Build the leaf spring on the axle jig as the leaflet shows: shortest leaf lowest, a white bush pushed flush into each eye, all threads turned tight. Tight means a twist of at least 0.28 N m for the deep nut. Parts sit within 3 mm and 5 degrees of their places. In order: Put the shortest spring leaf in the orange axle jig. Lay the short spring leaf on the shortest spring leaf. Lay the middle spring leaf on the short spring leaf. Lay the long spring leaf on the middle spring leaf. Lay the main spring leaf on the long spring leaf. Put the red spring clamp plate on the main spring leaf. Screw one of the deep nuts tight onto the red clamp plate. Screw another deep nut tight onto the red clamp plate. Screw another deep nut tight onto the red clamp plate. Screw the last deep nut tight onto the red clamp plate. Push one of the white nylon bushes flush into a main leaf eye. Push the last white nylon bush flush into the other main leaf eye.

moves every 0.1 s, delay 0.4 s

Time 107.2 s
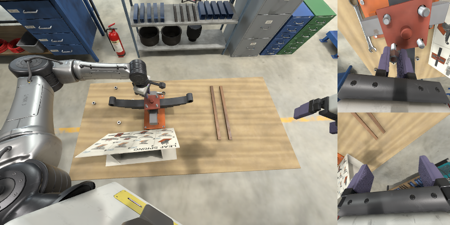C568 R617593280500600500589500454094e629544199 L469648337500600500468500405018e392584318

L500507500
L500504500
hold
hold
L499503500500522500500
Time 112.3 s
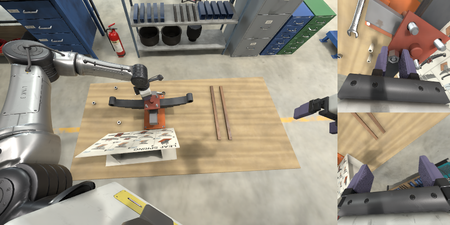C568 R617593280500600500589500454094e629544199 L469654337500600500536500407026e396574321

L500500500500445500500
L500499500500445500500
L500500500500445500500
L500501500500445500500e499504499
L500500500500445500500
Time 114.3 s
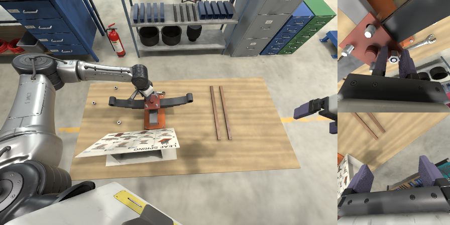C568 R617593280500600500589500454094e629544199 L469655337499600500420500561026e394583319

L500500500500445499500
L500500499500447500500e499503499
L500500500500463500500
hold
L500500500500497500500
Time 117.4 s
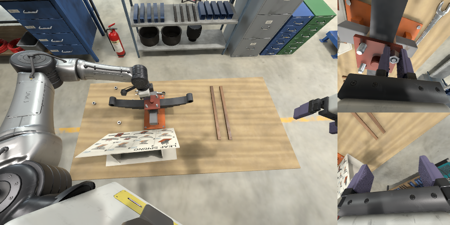C568 R617593280500600500589500454094e629544199 L469655337500600500493500600018e394581319

L500500500500555501500
L500500500500556501500
L500500500500556501500e503495502
L500500500500555500500
L500500500500555500500
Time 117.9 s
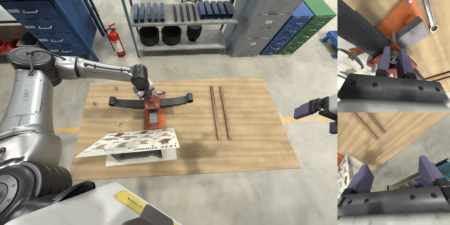C568 R617593280500600500589500454094e629544199 L469655337500600500581500559018e395578320

L500500500500555501500e503495502
L500500500500555500500
L500500500500555500500
L500500500500553501500e503494502
L500500500500537500500
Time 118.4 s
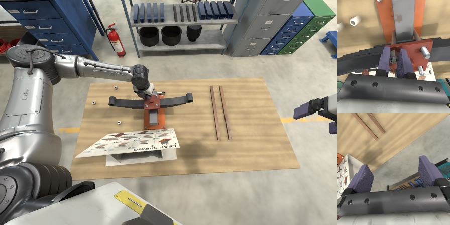C568 R617593280500600500589500454094e629544199 L469655337500600500593500463018e395577321

L500500500500516500500
hold
hold
L500500500500500500510
L500500500500500500508
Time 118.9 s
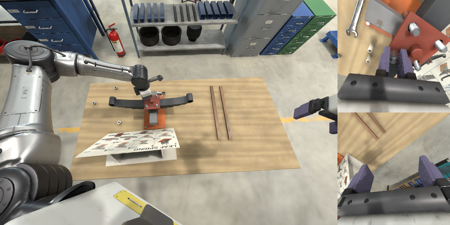C568 R617593280500600500589500454094e629544199 L469655337500600500535500406018e397574321

hold
hold
L500500500500498500500
L500500500500482500500
L500500500500461500500
L500500500500448500500
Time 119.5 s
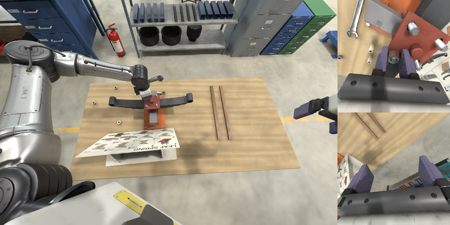C568 R617593280500600500589500454094e629544199 L469655337500600500534500406026e397574321

L500500500500445500500e501502500
L500500500501445500500
L501500501501445500500
L500500500500445500500
L499500500500445500500
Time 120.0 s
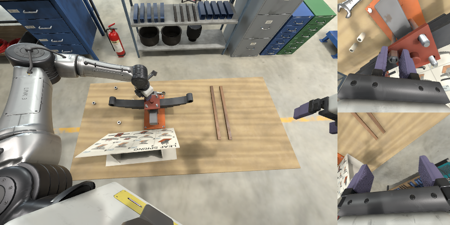C568 R617593280500600500589500454094e629544199 L469655337500600500580500440026e396576321

L500500500500445500500e498503499
L500501500500445500500
L500500500500445500500
L500500500500445500500e499503499
L500500500500446500500
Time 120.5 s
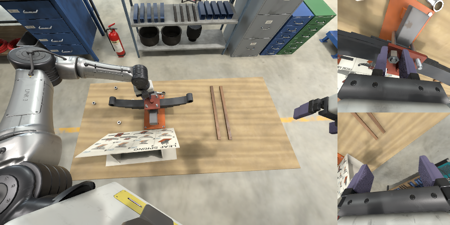C568 R617593280500600500589500454094e629544199 L469655337500600501593500536026e395578320

L500500500500445500500
L500500499501445500500e499503499
L500500500501445500500
L500500500500445500500
L500500500500445499500
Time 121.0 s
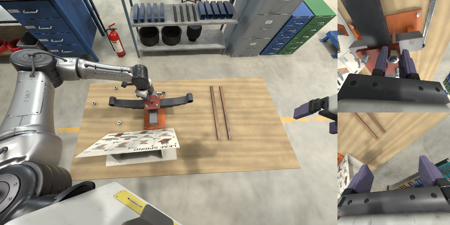C568 R617593280500600500589500454094e629544199 L469655337499600500520500598026e395580320

L500500500500445499500e499502499
L500500500500445500500
L500500501500445500500
L500501500500446500500
L500500499500446500500e499503499
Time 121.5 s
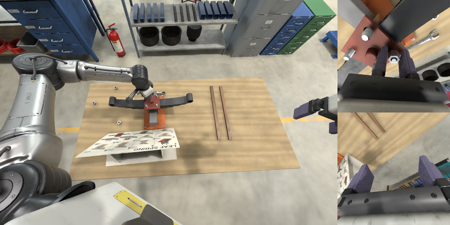C568 R617593280500600500589500454094e629544199 L469655337500600500428500569026e394583319

L500500500501445500500
L500499500501445500500
L500500500500446500500
L500500500500463500500
L500500500500485500500
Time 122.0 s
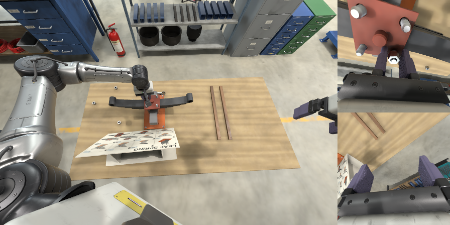C568 R617593280500600500589500454094e629544199 L469655337499600500403500476026e393584318

L500500500
L500500500500500500500
Le500497501
hold
hold
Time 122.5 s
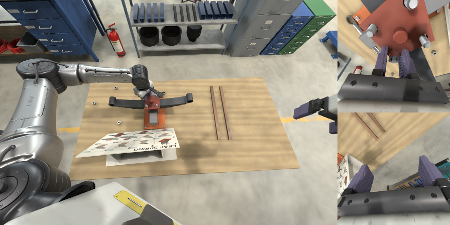C568 R617593280500600500589500454094e629544199 L469655337499600500436500423026e393587318

L500500500500500500474
hold
hold
hold
L500500500500502500500
L500501500500518500500
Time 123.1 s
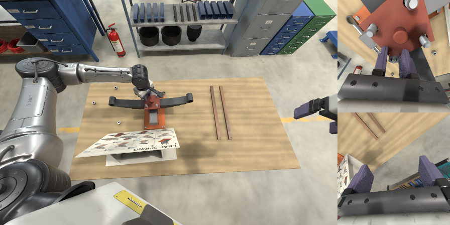C568 R617593280500600500589500454094e629544199 L469655337499600500436500423025e393586318

L500501500500539500500
L500501500500552500500e501493502
L500501500500555500500
L500501500499555500500
L500501500499555500500
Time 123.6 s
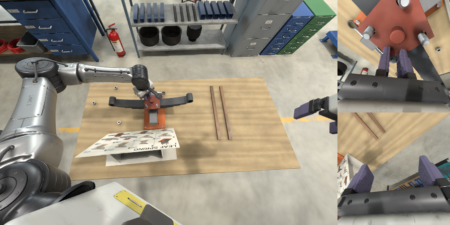C568 R617593280500600500589500454094e629544199 L469655337499600500423500436018e393586318

L500501500500555500500
L500501500500555500500e502494502
L500501500499555501500
L500501500500555501500
L500501500500555501500
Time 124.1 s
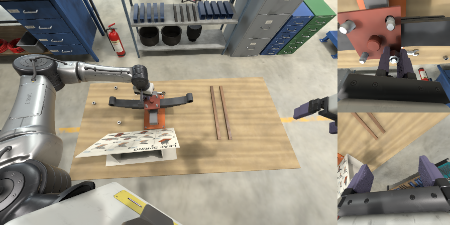C568 R617593280500600500589500454094e629544199 L469655337500600501405500530018e393584318

L500501500500555501500
L500501500500555500500e502494502
L500501500500555501500
L500501500500555501500
L500501500500555500500
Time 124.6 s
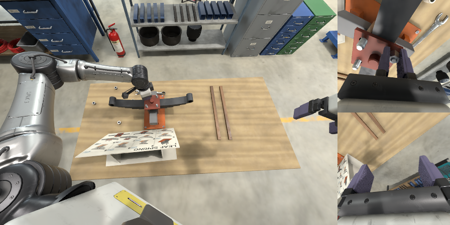C568 R617593280500600500589500454094e629544199 L469655337500600500475500597018e394582319

L500500500500556500500e503494502
L500500500500555501500
L500500500500555501500
L500500500500555500500
L500500500500555500500e503494502
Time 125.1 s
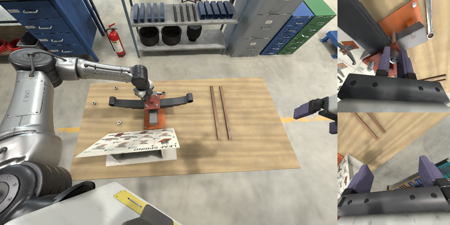C568 R617593280500600500589500454094e629544199 L469656337500600500576500566018e395579320

L500500500500555501500
L500500500500555501500
L500500500500555501500
L500500500500555501500
L500500500500554501500e503494502
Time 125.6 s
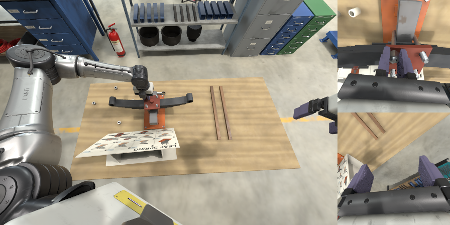C568 R617593280500600500589500454094e629544199 L469656337500600500598500481018e396577321

L500500500500537501500
L500500500500516501500
hold
hold
L500500500500500500510
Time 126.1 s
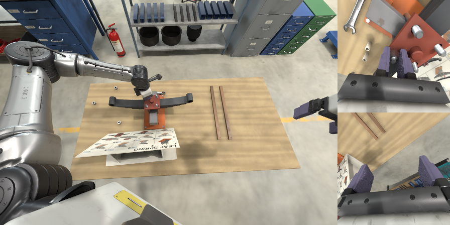C568 R617593280500600500589500454094e629544199 L469656337500600500536500407018e397574321

L500500500500500500508
hold
hold
L500500500500498500500
L500500500500482500500
L500500500500461500500
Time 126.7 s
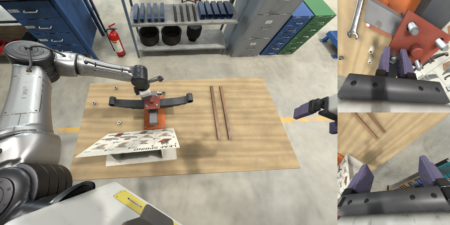C568 R617593280500600500589500454094e629544199 L469656337500600500533500406023e397574321

L500500500500448500500
L500500500500445500500e501502500
L500501500500445500500
L501500501501445500500
L500500500500445500500
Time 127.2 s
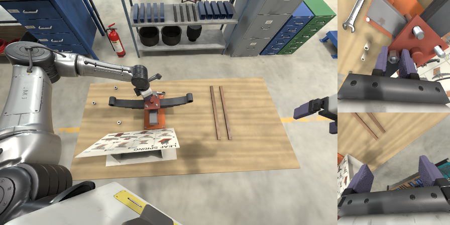C568 R617593280500600500589500454094e629544199 L469656337500600500557500418026e396575321

L500500499500445500500
L500500500500445500500e498503499
L500500500500445500500
L500500501500445500500
L499500500500445500500e499502499
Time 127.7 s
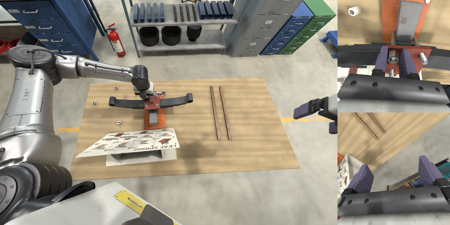C568 R617593280500600500589500454094e629544199 L469656337500600500600500505026e396578321

L500500500501445500500
L500500500501445500500
L500501499500445500500
L500500500500445500500e499504499
L500500500500445500500
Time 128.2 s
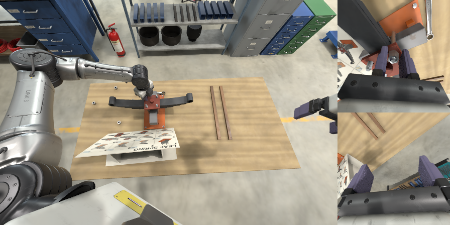C568 R617593280500600500589500454094e629544199 L469656337500600500549500587026e395579320

L500499501500445499500
L500500500500445499500e498501499
L500501500500445500500
L501500500500446500500
L500500500500446500500
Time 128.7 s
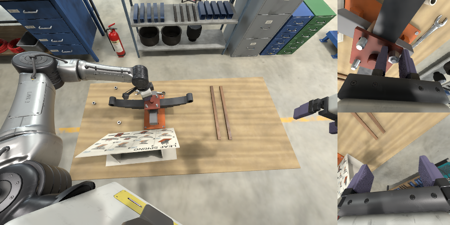C568 R617593280500600500589500454094e629544199 L469656337499600500453499588026e394582319

L499500500500445500500
L500500500500445500500e499503499
L501500500501445500500
L500500499501446500500
L500500499500463500500
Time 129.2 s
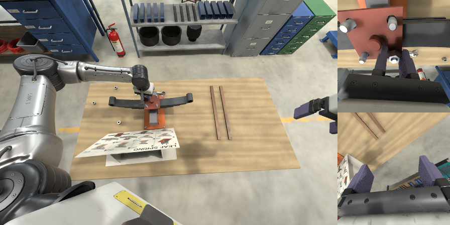C568 R617593280500600500589500454094e629544199 L469655337500600500400500508026e394584318

L500500500500485500500
hold
hold
L500500500500500500474
hold
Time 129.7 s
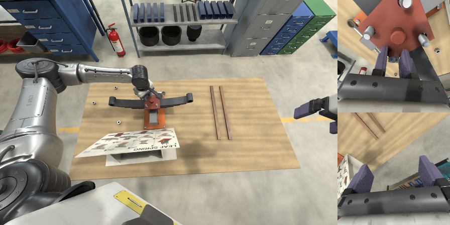C568 R617593280500600500589500454094e629544199 L469655337499600500433500426026e393586318

hold
hold
hold
hold
L500500500500502499500
L500500500500518500500
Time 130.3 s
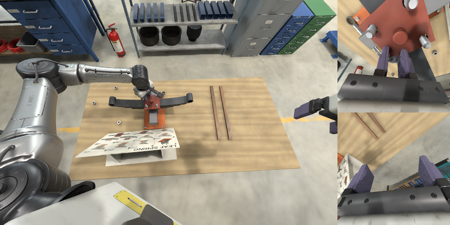C568 R617593280500600500589500454094e629544199 L469655337499600500435500424019e393586318

L500500500500539500500e501493502
L500500500500551500500
L500500500500554500500
L500500500500554500500
L500500500499555500500
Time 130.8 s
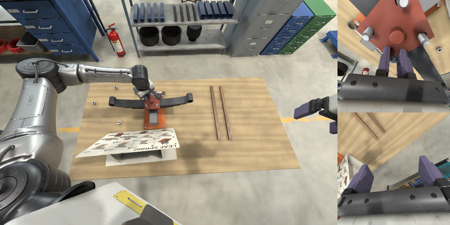C568 R617593280500600500589500454094e629544199 L469656337499600500417500444018e393585318

L500500500499555500500e504493503
L500500500500555501500
L500500500500554501500
L500500500500554501500
L500500500500555501500
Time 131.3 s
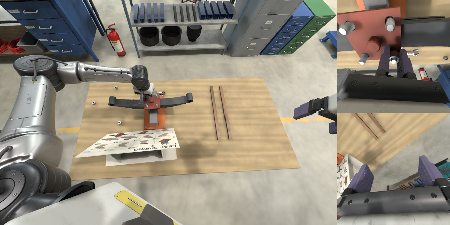C568 R617593280500600500589500454094e629544199 L469656337500600500405500531018e393584318

L500500500500555501500e504493503
L500500500500555501500
L500500500500554501500
L500500500500554501500
L500500500500555501500
